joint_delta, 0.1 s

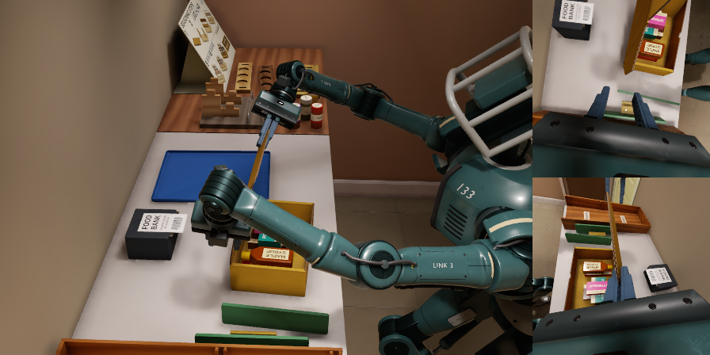R joints 89 46 -59 85 -66 69 -58, 563 -136 277, 31 79 -53, 91 -8 42, 2. L joints 97 17 -43 33 -103 111 -77, 623 199 241, 6 -45 -89, -99 9 -11, 41. Torso joints 278. Base. Camera 492 1126 1005, 4 -84 -55, -100 -5 -1

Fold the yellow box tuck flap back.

R471542512586459430474498 L500500500501500500501500 B500500500
